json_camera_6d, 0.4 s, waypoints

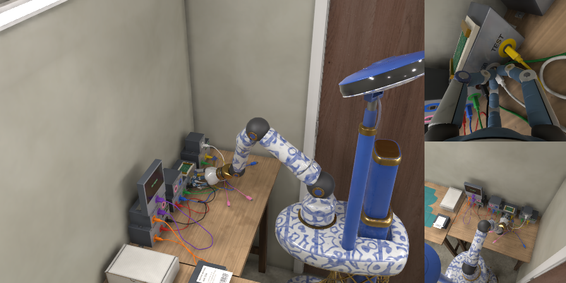R -87 190 2164, -81 24 54, 48 80 36, 5, tips 0 -6 141, 13 4 145, -11 3 144. Base. Camera 2189, -4 -84 -54
{"arm": {"position": [-0.087, 0.190, 2.164], "rotation": [0.344, -0.548, 0.762, 0.482, 0.800, 0.358], "gripper": 0.005, "thumb": [0.000, -0.006, 0.141], "index": [0.013, 0.004, 0.145], "middle": [-0.011, 0.003, 0.144]}, "base": [0.000, 0.000, 0.000]}

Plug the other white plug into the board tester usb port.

{"arm": {"position": [-0.091, 0.189, 2.165], "rotation": [0.343, -0.549, 0.762, 0.478, 0.801, 0.361], "gripper": 0.031, "thumb": [0.000, -0.024, 0.147], "index": [0.020, 0.013, 0.147], "middle": [-0.020, 0.011, 0.146]}, "base": [0.000, 0.000, 0.000]}
